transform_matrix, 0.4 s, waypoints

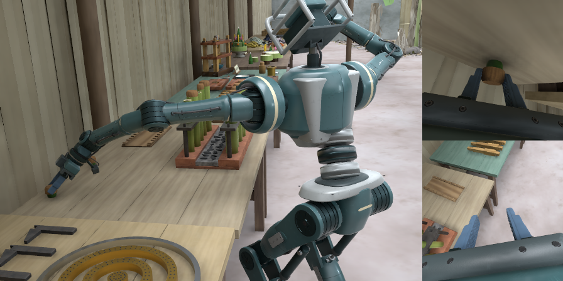R 483 -427 1138, 70 -20 -68, -21 -98 6, 50. L 460 791 773, 17 69 -71, -97 24 0, 38. Base. Camera -1023 1050 1350, 81 -50 -30, -53 -84 -5
right matrix: 0.678 -0.212 0.704 0.483 -0.100 -0.975 -0.197 -0.427 0.728 0.063 -0.683 1.138; gripper: 0.050
left matrix: -0.168 -0.971 0.172 0.460 -0.685 0.240 0.687 0.791 -0.708 -0.002 -0.706 0.773; gripper: 0.038
base: 0.000 0.000 0.000

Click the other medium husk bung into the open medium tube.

right matrix: 0.678 -0.212 0.703 0.483 -0.100 -0.975 -0.197 -0.427 0.728 0.063 -0.683 1.138
left matrix: -0.194 -0.961 0.197 0.463 -0.679 0.277 0.680 0.785 -0.708 -0.002 -0.706 0.802; gripper: 0.028
